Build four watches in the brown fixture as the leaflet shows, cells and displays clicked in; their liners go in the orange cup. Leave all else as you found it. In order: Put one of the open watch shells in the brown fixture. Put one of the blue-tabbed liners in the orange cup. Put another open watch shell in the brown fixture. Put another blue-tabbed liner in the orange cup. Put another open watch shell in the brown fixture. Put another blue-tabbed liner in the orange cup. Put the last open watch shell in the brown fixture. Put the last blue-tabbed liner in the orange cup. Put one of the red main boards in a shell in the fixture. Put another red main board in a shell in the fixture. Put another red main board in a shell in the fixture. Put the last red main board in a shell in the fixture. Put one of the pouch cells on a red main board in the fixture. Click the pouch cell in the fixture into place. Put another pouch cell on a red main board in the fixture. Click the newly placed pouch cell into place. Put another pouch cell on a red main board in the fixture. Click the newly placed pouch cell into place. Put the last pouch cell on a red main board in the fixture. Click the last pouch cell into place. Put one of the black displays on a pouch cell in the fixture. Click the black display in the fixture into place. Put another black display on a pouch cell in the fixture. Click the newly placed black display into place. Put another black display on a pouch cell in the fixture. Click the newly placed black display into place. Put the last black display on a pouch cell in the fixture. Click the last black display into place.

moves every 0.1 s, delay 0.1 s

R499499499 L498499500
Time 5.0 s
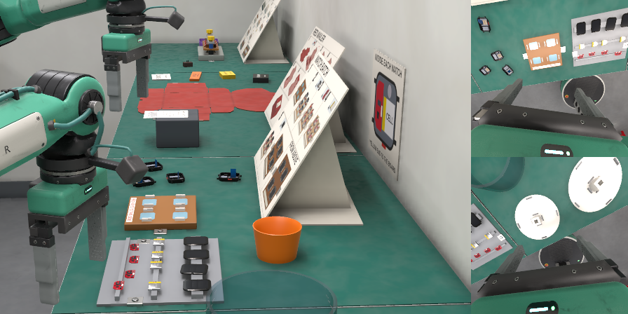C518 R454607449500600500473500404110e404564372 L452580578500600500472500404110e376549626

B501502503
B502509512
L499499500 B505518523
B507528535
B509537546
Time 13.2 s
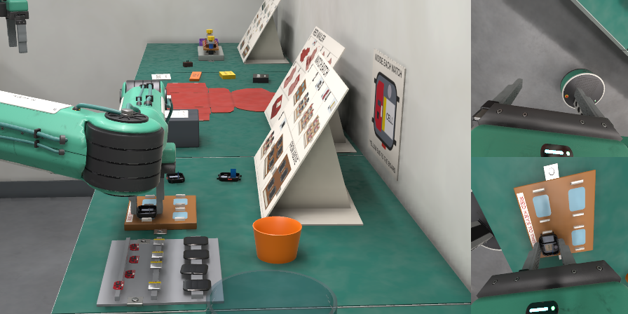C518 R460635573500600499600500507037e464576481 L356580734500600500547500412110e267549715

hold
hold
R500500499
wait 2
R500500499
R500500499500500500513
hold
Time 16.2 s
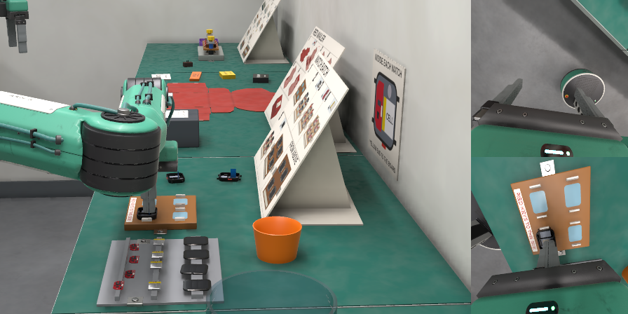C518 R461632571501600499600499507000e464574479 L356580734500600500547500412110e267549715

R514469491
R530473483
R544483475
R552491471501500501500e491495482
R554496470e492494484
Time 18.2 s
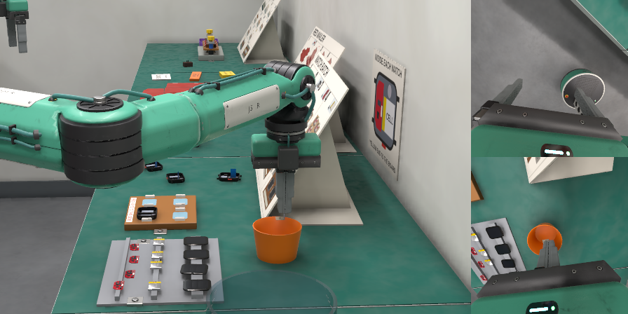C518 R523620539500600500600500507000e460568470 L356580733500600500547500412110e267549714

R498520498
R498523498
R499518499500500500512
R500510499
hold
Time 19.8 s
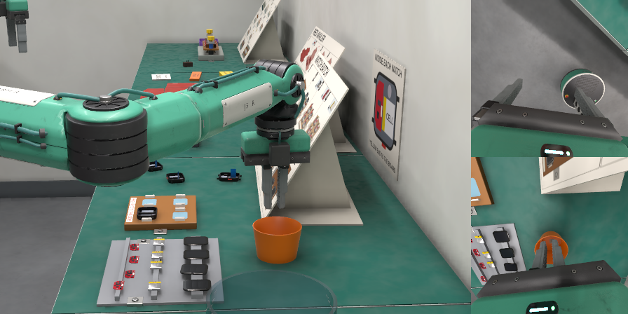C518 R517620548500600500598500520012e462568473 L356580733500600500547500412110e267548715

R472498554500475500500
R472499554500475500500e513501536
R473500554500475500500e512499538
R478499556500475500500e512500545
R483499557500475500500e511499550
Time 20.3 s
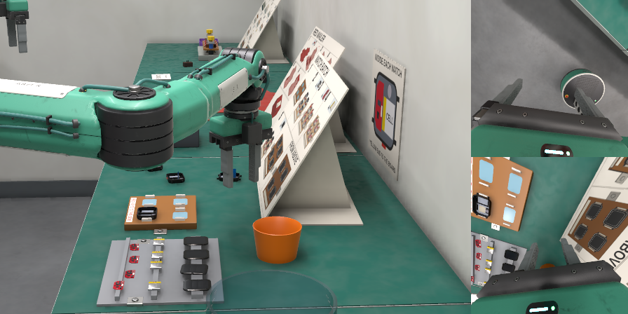C518 R503620577500600500579500561048e468569490 L356580734500600500547500412110e267549715

R490499559500475500500
R495499559501475500500
R498499560501475500500
R499499560501475499500
R500500560501475499500e494498563
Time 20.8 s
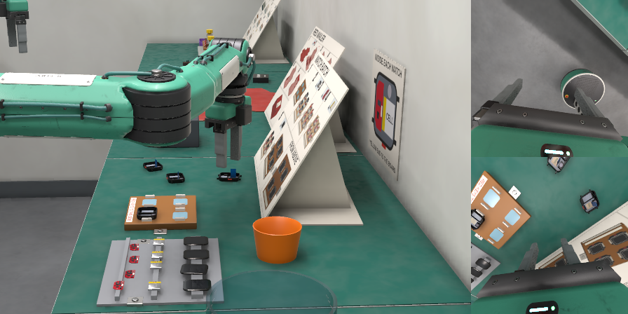C518 R498620612499600500539501592048e471569526 L356580734500600500547500412110e267549714

R501504558500477499500e490496565
R501515548500483499500
R501524537501490499500
R501524520
R501519506
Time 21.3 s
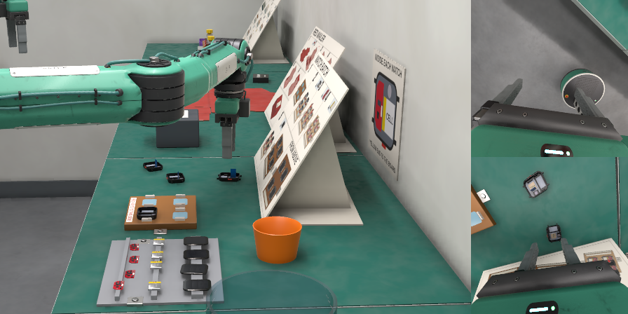C518 R498627638499600499508501600048e466571550 L356580734500600500547500412110e267549714

R502509499
hold
R499500499
hold
hold
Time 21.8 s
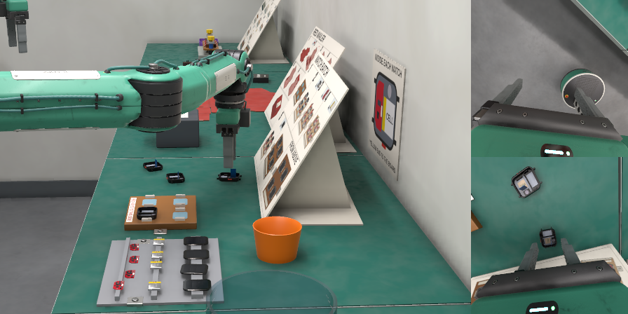C518 R498631639500600500509500600048e466573551 L355580734500600500547500412110e267549714

hold
R500499498
R500499498
R500499498
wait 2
R499503498500499500500
R499508497
R499514497
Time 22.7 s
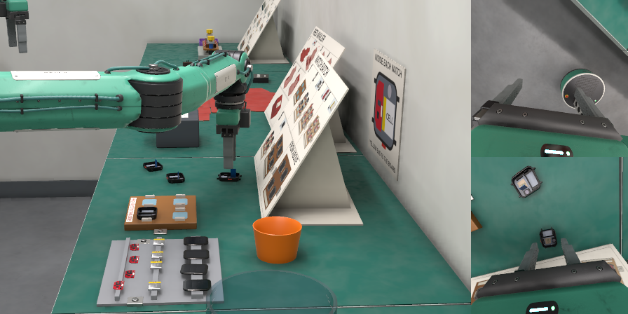C518 R498632638500600500508500600048e466573550 L355580734500600500547500412110e267549714

R500516498
R500514498
R499509498
hold
hold
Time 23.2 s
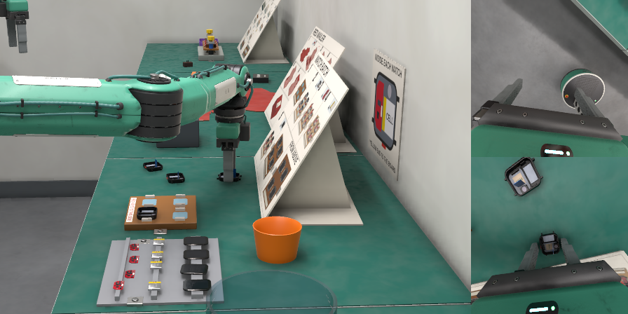C518 R498639638500600500508500600048e465577550 L356580734500600500547500412110e267549714

R500499499500500500483
R500499499
hold
hold
hold
R499499499500500500490
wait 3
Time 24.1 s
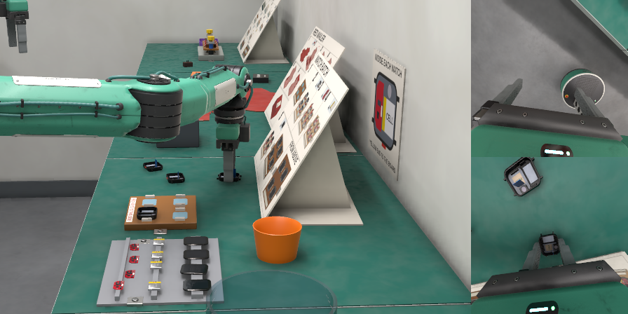C518 R498639638500600499508501600037e465577550 L356580734500600500547500412110e267549714

hold
hold
R499499499
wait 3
R499488497500504500500
R497477492500510500500
R491470476500521500500
R485472459500532500500e513487456
R481481445500538500500
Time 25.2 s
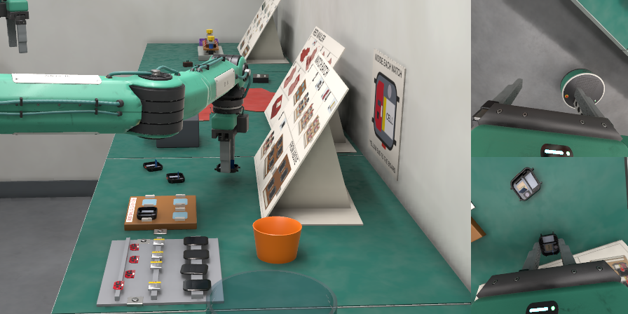C518 R495630632501600499530500596037e469572539 L356580734500600499547499412110e267549714

R478493439500540501500
R477499438500540502500
R477500437500541502500
R477501437500541501500e495503438
R478501438500540501500e491501440
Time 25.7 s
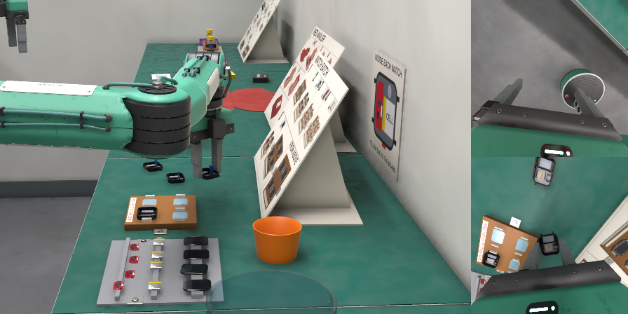C518 R485627601501600500586499551037e471574505 L356580734500600500547499412110e267549714

R479502441499534501500e489499446
R481506447499526501500
R487508463500515501500
R492509478
R496507490
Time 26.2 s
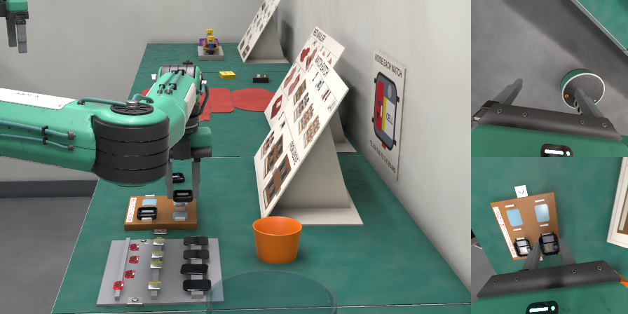C518 R476629576501600500600499507037e465574482 L355580733500600500547500412110e267549714

hold
hold
hold
R500502499
R500506499
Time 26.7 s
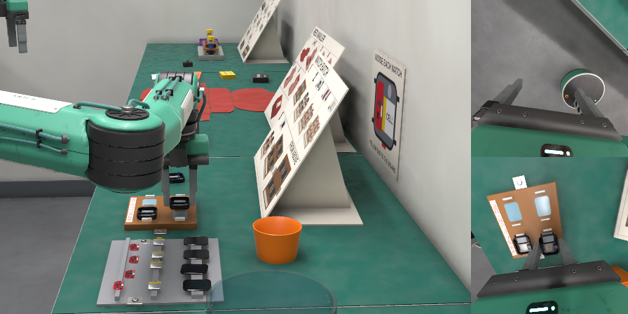C518 R475631574500600500600500507037e465575482 L356580734500600500547500412110e267549714

R500510499
R499511499
R499509499
R500505499500500500500
R500502499
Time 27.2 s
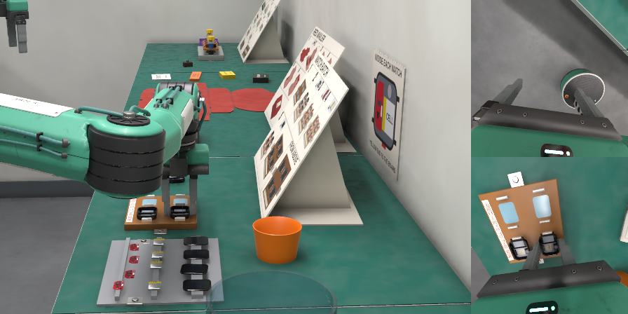C518 R475635574500600500600500507037e465577482 L356580734500600500547500412110e267549714

R500502499500500501500
hold
hold
R500500499
hold
hold
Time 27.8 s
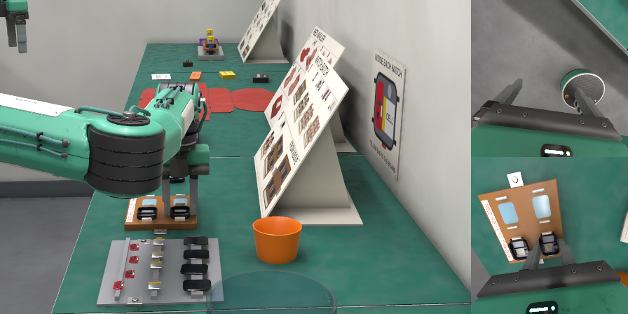C518 R476635574500600499600500507037e465577482 L355580734500600500547500412110e267549714

hold
R500499499
hold
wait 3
R499499499500500500513
hold
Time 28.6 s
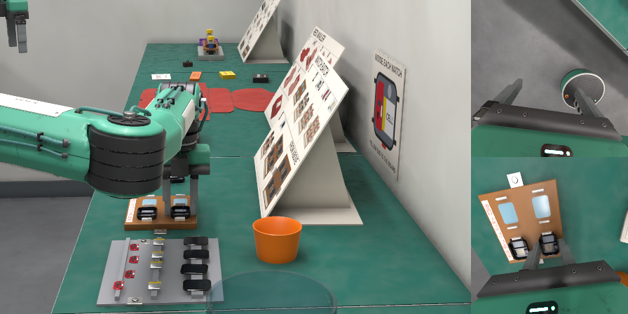C518 R476635574500600499600501507037e465577482 L355580734500600500547500412110e267549714

hold
R500500499
R500498498
R500493498
R501491496
R503493494
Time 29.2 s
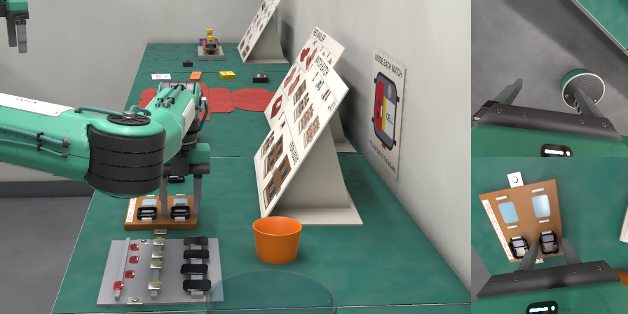C518 R476634574499600499600501507050e465576482 L356580734500600500547500412110e267549714

R503496494
R502498496
hold
hold
R499500499500500500460
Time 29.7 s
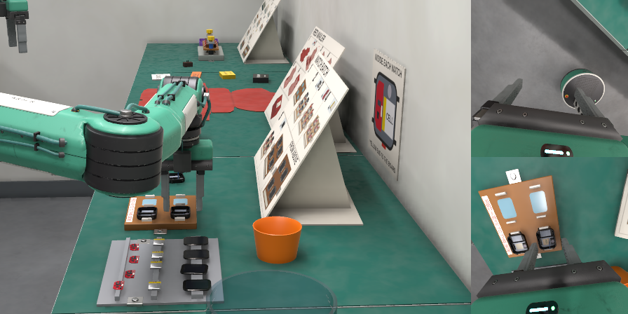C518 R477632572499600499600501507050e464576480 L356580734500600500547500412110e267549714

R499500499500500500460
R499499499500500499460
R500499499500500499471
hold
hold
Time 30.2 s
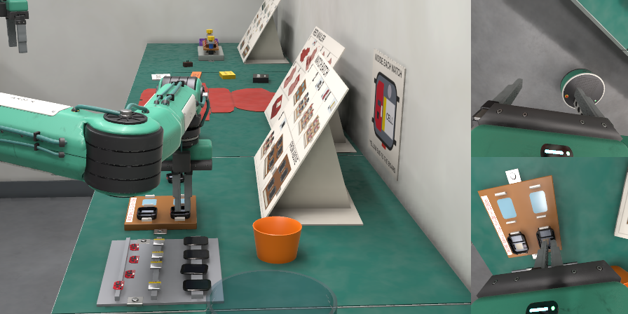C518 R477632572500600499600500507000e464576480 L356580734500600500547500412110e267549714

hold
hold
R499500499
R499502499
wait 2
R499496499
R500489499
R505477495
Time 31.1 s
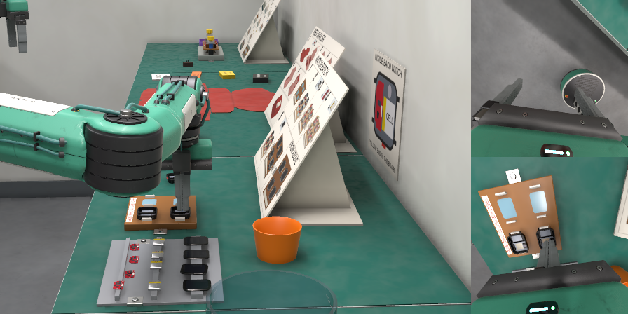C518 R477631572500600499600500507000e465575480 L356580734500600500547500412110e267549714

R512470489
R525473478
R538482469
R544491463e491494480
R546496462501500500500e492496484
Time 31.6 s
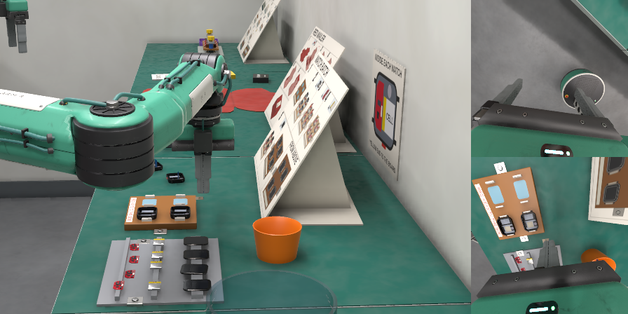C518 R490620562500600499600500507000e463571475 L355580734500600500547500412110e267549714

R547497462e494497488
R546498463e496497492
R543499465
R537500470
R527501477500500499500
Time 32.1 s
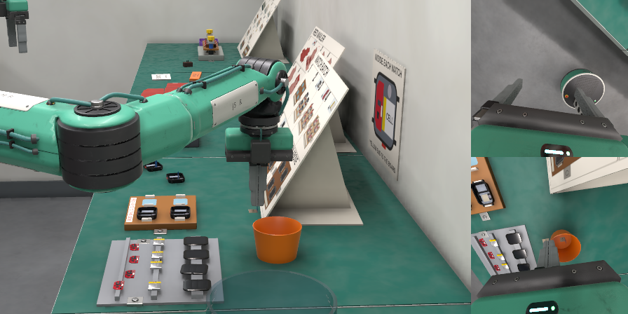C518 R514619544499600500600501507000e459570469 L356580733500600500547500412110e267549714

R516502486
R507501494
hold
hold
hold
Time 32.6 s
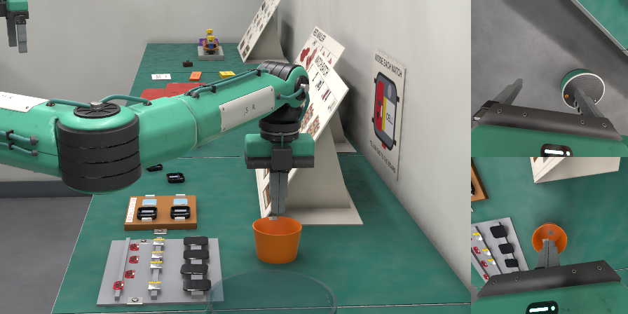C518 R520620539500600500600500507000e459570468 L356580733500600500547500412110e267549714

R499499499
hold
R499505499
R499515500
R500522500
R500521500
R499515499500500500512
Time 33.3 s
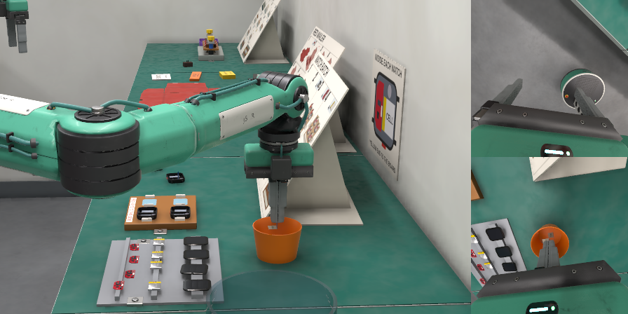C518 R520627539500600500600500507000e459573468 L356580733500600500547500412110e267549714

R499506499
hold
hold
hold
hold
R499491499
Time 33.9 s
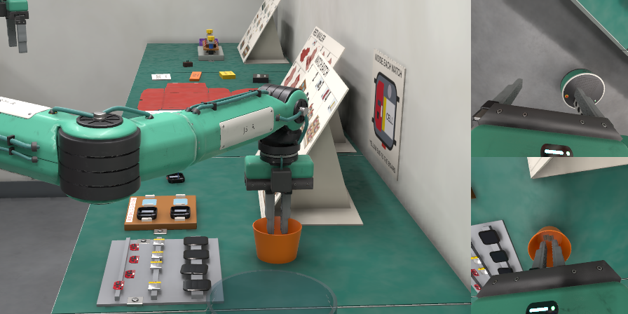C518 R520630539500600500600500507012e459573468 L356580733500600500547500412110e267549714

R498482501
R492477512500499499500e503492505
R485478525500498500500e507491512
R478486539500497500500e510495519
R472494549500495500500e512498524
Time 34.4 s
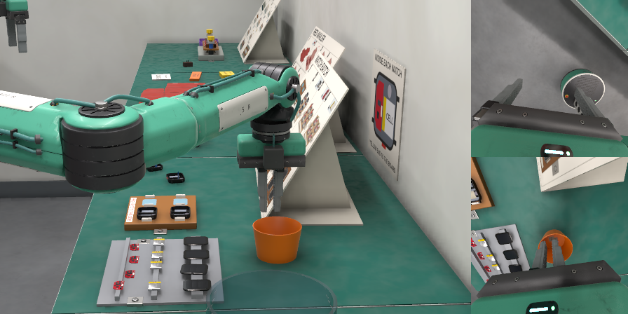C518 R514620549500600500600500510012e461570472 L355580733500600500547500412110e267549714

R469498553500494500500
R468499554500494500536
R468499553500495500500
R468499554500495501500
R469499553500494501500e512499542
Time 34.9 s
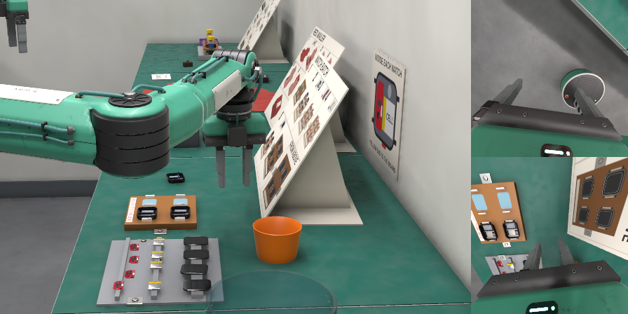C518 R500620574500600499598500519046e467571485 L356580734500600500547500412110e267549714

R469500554501494500500
R469499553501495500500
R469499553500495500500
R469499553500494500500
R469499553501494500500e501500550
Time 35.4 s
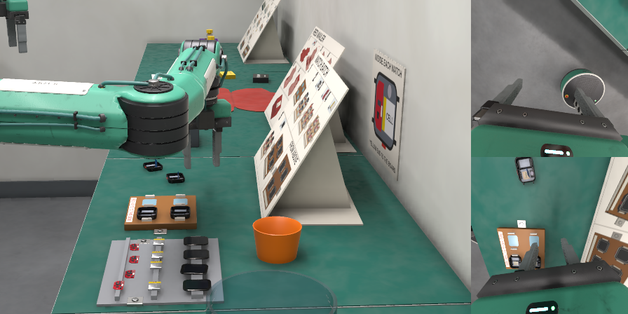C518 R483620603500600499596500529048e471571509 L356580734500600500547500412110e267549714

R469499553501494500500e499497552
R469499553500494500500e495497555
R469500553500495500500e492501556
R469498554501495500500e489498554
R469502552501495499500
